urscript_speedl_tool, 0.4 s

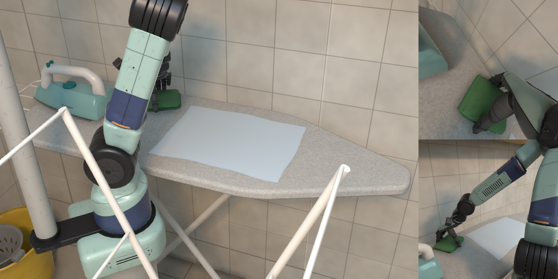R -193 804 1367, 0 100 0, -9 0 100, 96, tips 15 -14 122, 21 106 124, 4 106 125, -13 106 121, -28 104 102. Camera 1699, -2 58 82, 100 3 0

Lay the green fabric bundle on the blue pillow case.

speedl(in_tool([0.000, 0.000, 0.000, 0.00, 0.00, 0.00]), a=5)
rq_move(28)
set_thumb([-0.002, 0.022, 0.005])
set_index([0.000, 0.000, 0.000])
set_middle([0.000, 0.001, -0.001])
set_ring([0.000, -0.006, -0.001])
set_little([0.000, -0.007, 0.003])
